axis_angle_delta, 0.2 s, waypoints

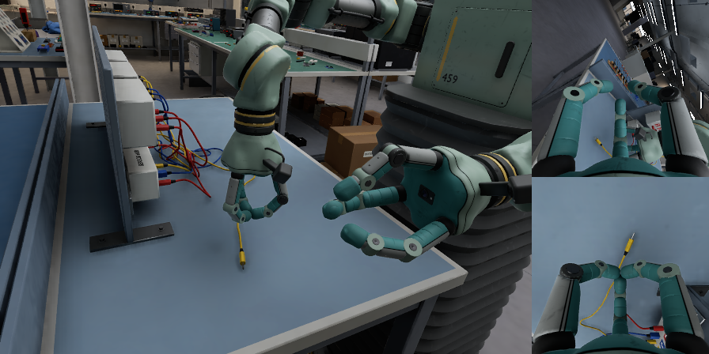R 569 7 69, 2 6 -100, 88 -47 -1, 3, tips 0 -9 133, 8 5 133, -8 4 133. L 570 223 215, 98 -14 -10, 10 -2 99, 26, tips 0 21 147, 18 -10 146, -18 -11 146. Base. Camera 771 426 384, -42 -78 -46, -90 44 8

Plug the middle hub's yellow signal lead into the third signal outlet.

right position: 1.8 0.0 -1.8; rotation: 0.10 -0.97 -0.20 0.5; thumb: 0.0 0.0 0.0; index: 0.0 0.0 0.0; middle: 0.0 0.0 0.0
left position: 0.0 0.0 0.0; rotation: -0.02 -0.99 -0.11 0.1; gripper: 2.6; thumb: 0.0 0.0 0.0; index: 0.1 0.0 0.0; middle: 0.0 0.0 0.0
base: 0.0 0.0 0.0
